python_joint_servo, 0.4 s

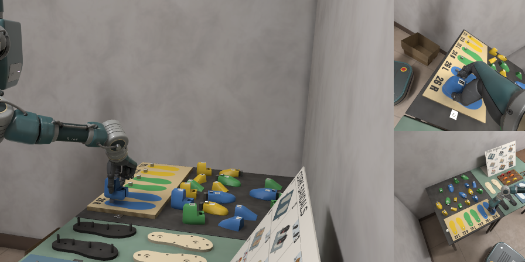R joints 28 57 -50 97 92 -55 -46, 438 -180 71, -14 6 -99, 38 92 0, 35, tips 15 22 124, 23 71 125, 7 72 126, -10 43 56, -22 42 51. Torso joints 746. Base. Camera 484 -1371 511, 17 96 -21, 99 -17 4
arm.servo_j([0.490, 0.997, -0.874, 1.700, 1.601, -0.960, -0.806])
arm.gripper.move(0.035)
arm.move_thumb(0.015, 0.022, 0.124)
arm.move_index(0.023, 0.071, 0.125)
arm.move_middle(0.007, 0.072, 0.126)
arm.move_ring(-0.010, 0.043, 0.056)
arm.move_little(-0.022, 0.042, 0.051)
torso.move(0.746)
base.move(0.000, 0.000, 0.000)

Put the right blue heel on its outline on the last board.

arm.servo_j([0.482, 0.985, -0.877, 1.678, 1.604, -0.957, -0.844])
arm.gripper.move(0.020)
arm.move_thumb(0.017, 0.047, 0.117)
arm.move_index(0.023, 0.059, 0.123)
arm.move_middle(0.006, 0.059, 0.121)
